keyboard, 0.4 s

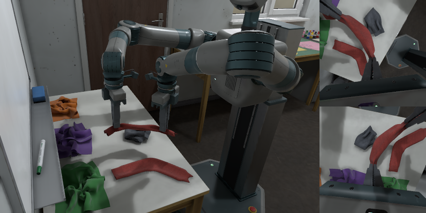R -147 556 825, 1 100 0, 44 0 -90, 3. L 43 557 815, 0 100 0, 51 0 86, 3. Base. Camera 1469, 2 49 87, 100 -5 0

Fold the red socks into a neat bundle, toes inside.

R> d21 f31 s48 q1 x2 L> d21 f31 s45 q1 x2
